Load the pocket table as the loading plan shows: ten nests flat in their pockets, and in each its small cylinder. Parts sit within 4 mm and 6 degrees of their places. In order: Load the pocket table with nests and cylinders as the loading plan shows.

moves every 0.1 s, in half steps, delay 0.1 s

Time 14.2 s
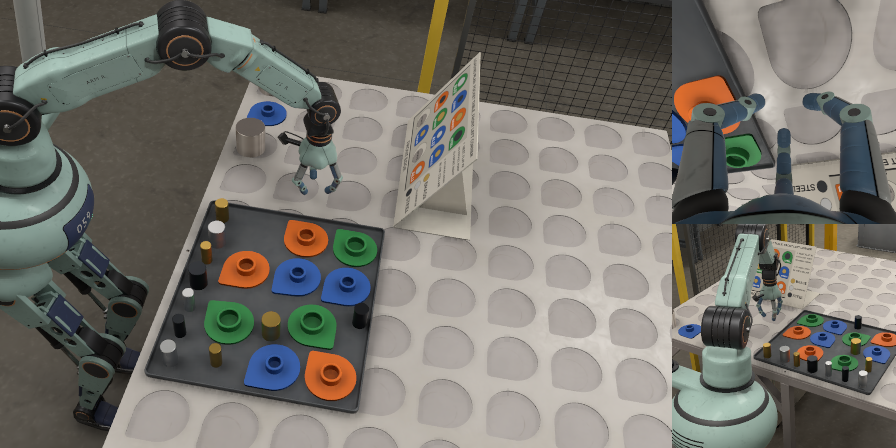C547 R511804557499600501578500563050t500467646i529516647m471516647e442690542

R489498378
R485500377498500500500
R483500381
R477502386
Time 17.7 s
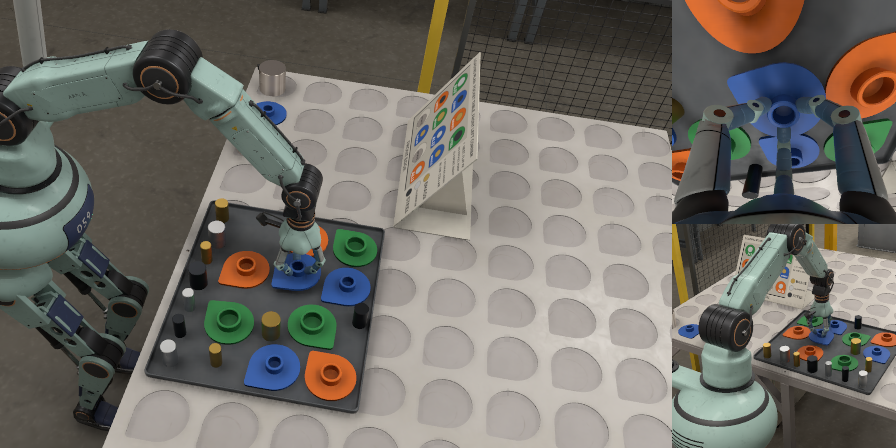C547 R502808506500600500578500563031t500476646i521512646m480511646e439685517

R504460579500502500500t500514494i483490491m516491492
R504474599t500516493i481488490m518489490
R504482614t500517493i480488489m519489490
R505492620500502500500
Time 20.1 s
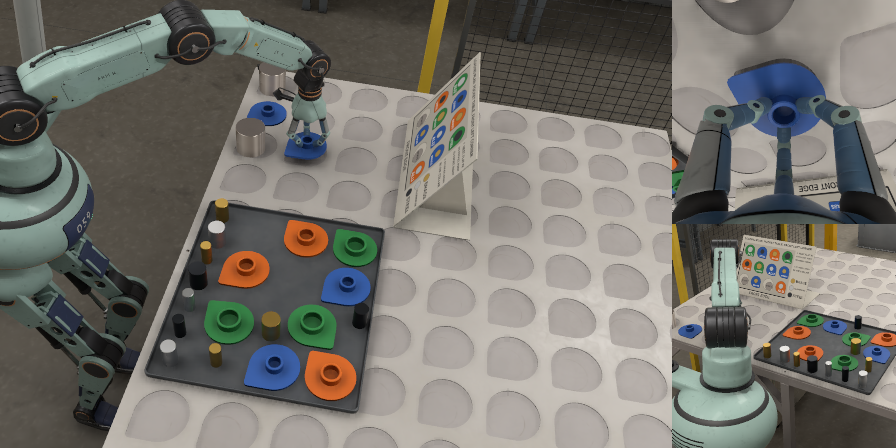C547 R505810611501600499582500558031t500476646i520512646m480512646e438707573

R502524499497500497500
R500518500
R498514500
R498510500
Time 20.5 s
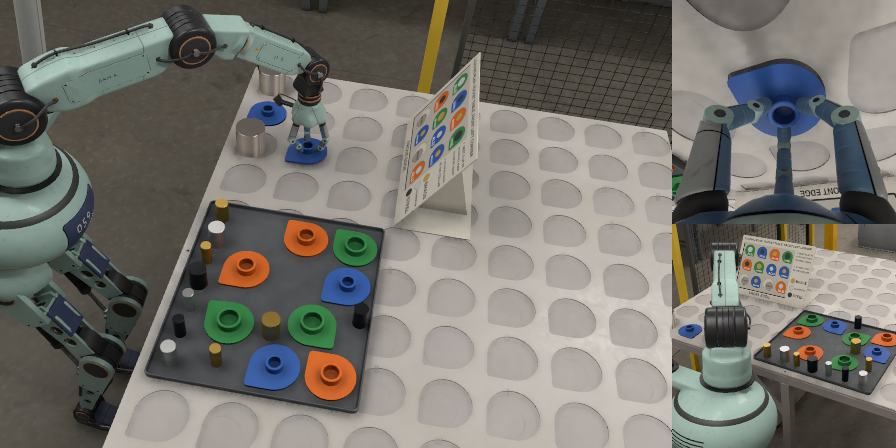C547 R505815611502600498582500558031t500476646i520512646m480512646e438710573

R498506501
R497502505501500502500
R497502503503500503500
R500504498505500503500t500512495i485490493m514491493
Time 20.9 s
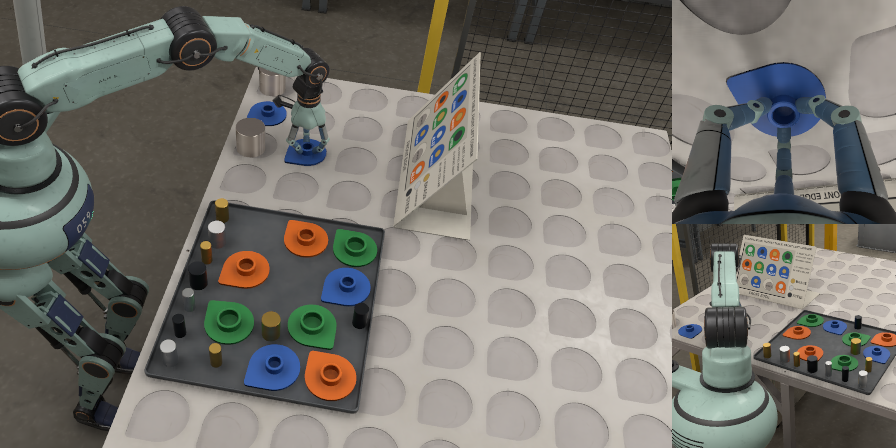C547 R505815611501600499582500558030t500476646i520512646m480512646e438711573

Rt500504498i495497498m505497498
R500502498t500499500i501500500m499501500
Rt500497500i503502500m498502500
Rt500495500i504502500m496502500
Rt500493500i506503500m494503500
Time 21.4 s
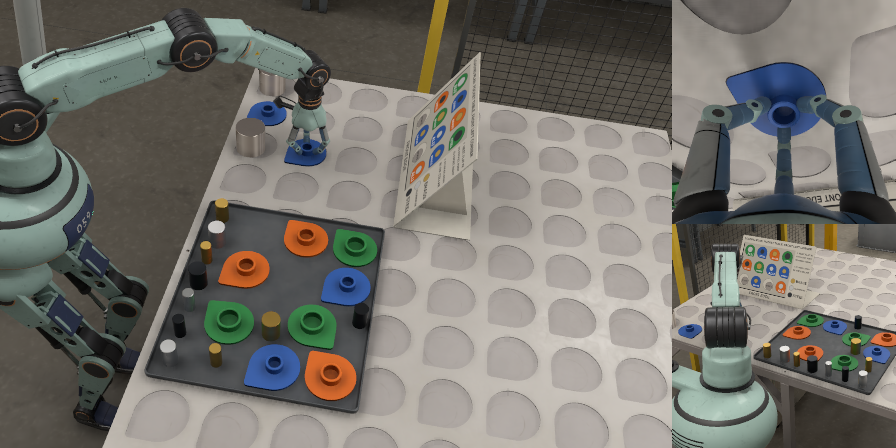C547 R505816611500600500582500558036t500474646i523513646m478513646e439711573

Rt500496500
R500498500i503502500
R500488498
R499478494
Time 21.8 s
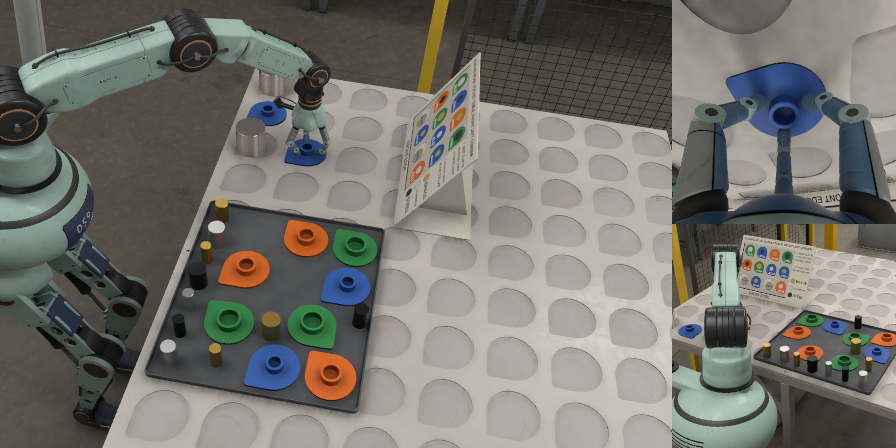C547 R505816611500600500582500558047t500468646i528516647m473516646e439710572

R498472473500498500500
R496466448500494500500t500499500m499501500
R493468416500492500500
R490474395500490502500
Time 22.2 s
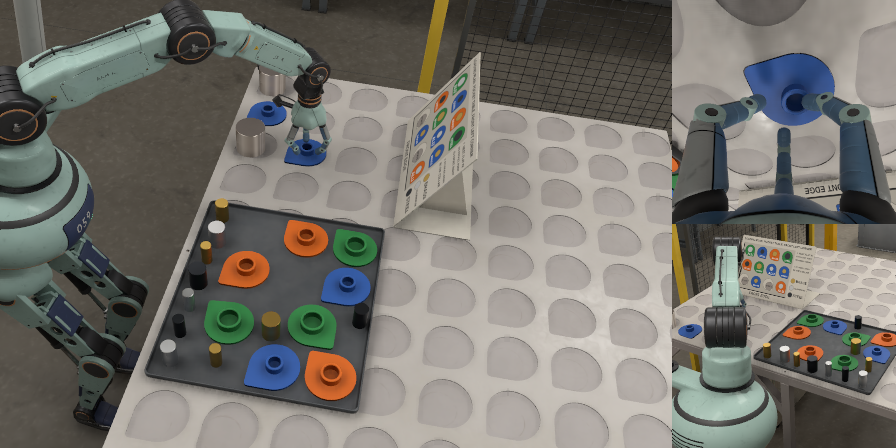C547 R504809603500600501580499560048t500468646i528516647m472516646e438698566

R490480383500490502500
R490484376500490500500
R488488376500490500500
R489488378498490501500
